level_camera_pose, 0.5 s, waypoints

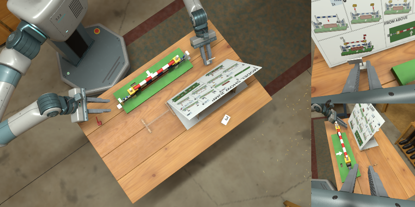R -203 1141 154, 64 76 9, 14 0 -99, 30. L 294 1437 442, 29 70 -65, -91 0 -40, 19. Base. Camera 2292, 0 99 14, 100 -1 0
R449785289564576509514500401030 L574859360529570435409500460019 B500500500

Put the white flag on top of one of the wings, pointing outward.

L547819357537571439414500448000
